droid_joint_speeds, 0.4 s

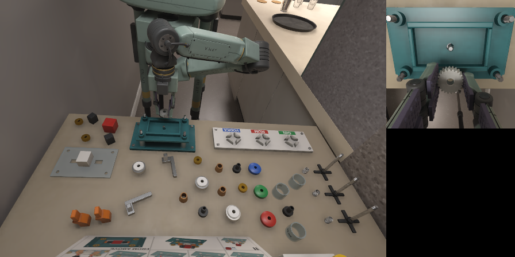R joints -93 105 48 138 47 104 111, 444 68 116, 0 0 -100, 21 -98 0, 30. Torso joints 578. Base. Camera 929 219 571, -68 -6 -73, -19 98 9

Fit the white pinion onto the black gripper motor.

[0.09, -0.02, 0.27, -0.06, 0.25, -0.08, 0.07, 0.79, -0.001, 0.000, 0.000, 0.000]
